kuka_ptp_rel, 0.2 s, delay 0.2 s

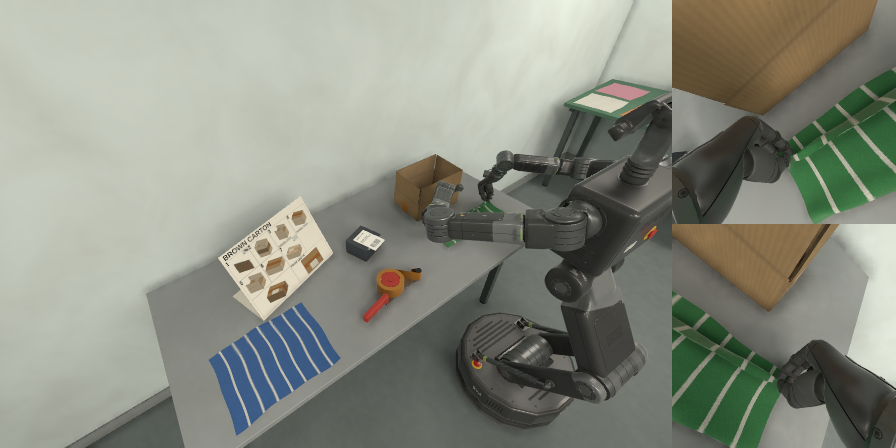R joints 53 32 -61 84 49 -83 44, 496 -170 843, -40 0 -92, 92 1 -40, 0, tips 14 47 121, 18 58 126, 3 55 124, -12 50 122, -28 52 109. L joints 72 35 -92 85 64 -69 56, 492 160 841, -40 1 -91, -91 0 40, 0, tips 15 -49 121, 22 -57 127, 3 -52 125, -12 -48 122, -28 -50 109. Torso joints 349. Base. Camera -254 1032 1876, 67 -33 -67, -50 -86 -8

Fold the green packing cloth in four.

R: PTP_REL {A1 0.60, A2 -1.38, A3 -0.10, A4 -3.32, A5 1.23, A6 -0.59, A7 -1.67}
L: PTP_REL {A1 0.51, A2 -1.47, A3 -1.04, A4 -3.31, A5 2.89, A6 -0.02, A7 -2.21}
